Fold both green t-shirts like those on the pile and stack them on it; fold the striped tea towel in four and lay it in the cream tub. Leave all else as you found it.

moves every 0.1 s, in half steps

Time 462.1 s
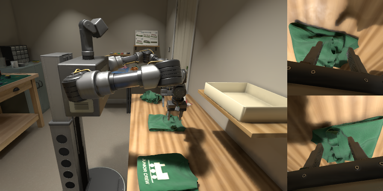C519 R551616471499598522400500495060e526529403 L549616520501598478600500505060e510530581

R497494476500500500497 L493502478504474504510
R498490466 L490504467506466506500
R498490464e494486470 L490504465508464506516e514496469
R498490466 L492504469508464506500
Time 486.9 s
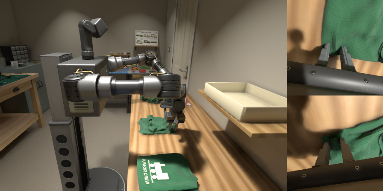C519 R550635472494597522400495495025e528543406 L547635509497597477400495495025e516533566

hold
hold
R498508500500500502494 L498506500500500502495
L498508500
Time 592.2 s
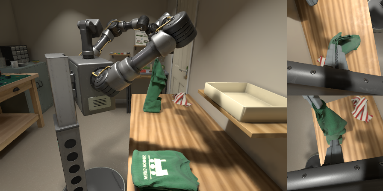C519 R533531518499577564600500501000e534489411 L525531546520590462415535539003e444480580

hold
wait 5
R500506494508502500508 L500500500500490500500
R501514486514502501513 L500500500500478500500
R503522482520504501500 L500498500500470500500
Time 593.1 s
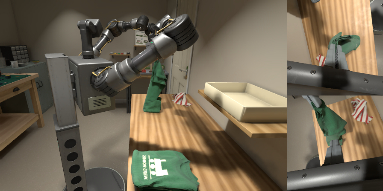C519 R533533517500573568600500500004e535491408 L525531546523590464412535531003e444480581

R503524484520504499520 L502498498500470500500
R503526490522504499500 L502498500500470500500
R500526494522502499507 L500500502500470500500
R498526498520502501500 L500500504500470500500
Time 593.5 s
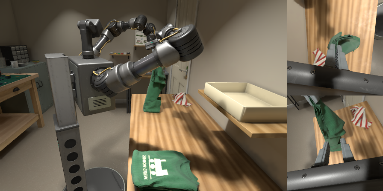C519 R533537515502563578600500498027e539500400 L526531546529591469407535513003e442480583

R498528498520502499504 L500500502500470500500
R500530500520502497500 L500498500500470500500
R502532504522502493500 L500498500500470498500
R501532510523502487500 L500498500502470500500
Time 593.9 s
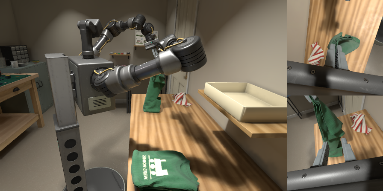C519 R533543516505551586600497496031e542509395 L526531546535590475406535495003e441480584

R499534514523500483500 L500500502500470500500
R497534518523500479500 L500500500500470500500
R497536522523498479504 L500500502500470500500
R494538528523500479500e523552517 L500500502500472500500
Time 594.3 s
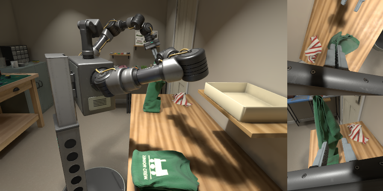C519 R533550519510537592599485495035e546518395 L526531547539591483409535477003e441479583

R494540532523500481503e527562524 L500498502500472500500
R492542536523500481500 L500498500500470500500
R494538536521500481500 L500498500500472500500
R497528524515500487500 L500500500500480500500
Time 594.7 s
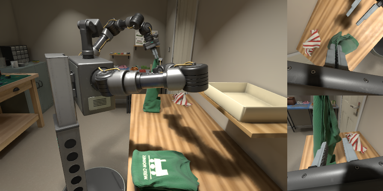C519 R532557526514523596596474492036e551531401 L526531547541591490415535461003e441478582

R499512510
hold
hold
hold
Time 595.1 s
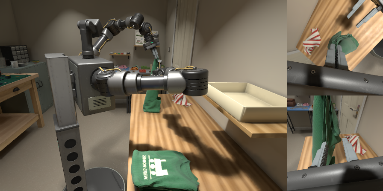C519 R532558526514521597596473492036e552536402 L526531547542590491415535459003e441478581

hold
hold
hold
hold
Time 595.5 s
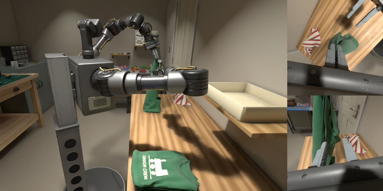C519 R532558526514521597596473492036e552536402 L526531547542590491415535459003e441478581

hold
hold
hold
hold
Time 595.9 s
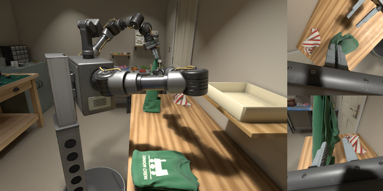C519 R532558526514521597596473492036e552536402 L526531547542590491415535459003e441478581

hold
hold
hold
hold
hold
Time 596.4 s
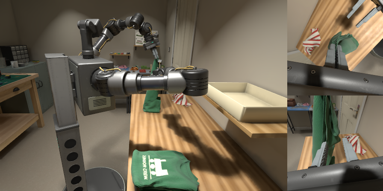C519 R532558526514521597596473492036e552536402 L526531547542590491415535459003e441478581

hold
hold
hold
R501500516
R504500532
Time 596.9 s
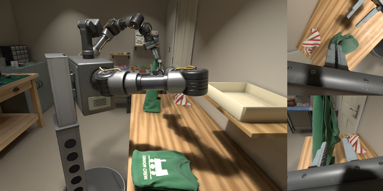C519 R532558527514521597596473492036e552535402 L526531547542590491415535459003e441478581

R506500542
R508502542
R506502540
R506500536
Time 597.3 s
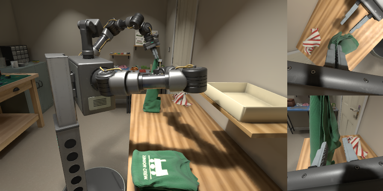C519 R533558535514521597596473492036e554535410 L526531547542590491415535459003e441478581

R504500534
R504502532
R504504532
R504504530
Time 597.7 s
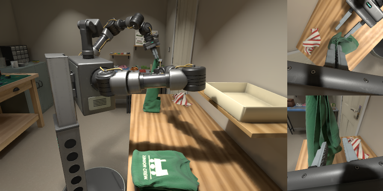C519 R535559541514521597596473492036e555536417 L526531547542590491415535459003e441478581

R502506528e502498528
R503506524
R501504516
hold
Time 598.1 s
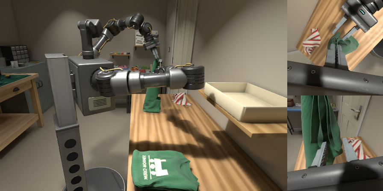C519 R535560546514521597596473492036e555536421 L526531547542590491415535459003e441478581

hold
R500500498
hold
hold
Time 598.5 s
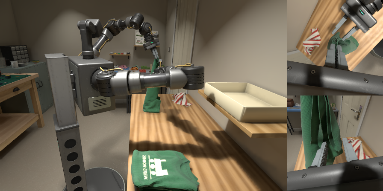C519 R535560546514521597596473492036e555536422 L526531547542590491415535459003e441478581

hold
hold
R500500500
hold
R500500500500500500464
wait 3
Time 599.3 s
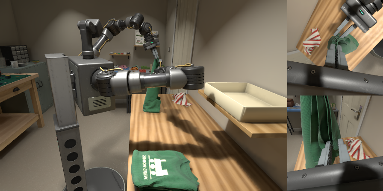C519 R535560546514521597596473492009e555536421 L526531547542590491415535459003e441478581

hold
hold
hold
hold
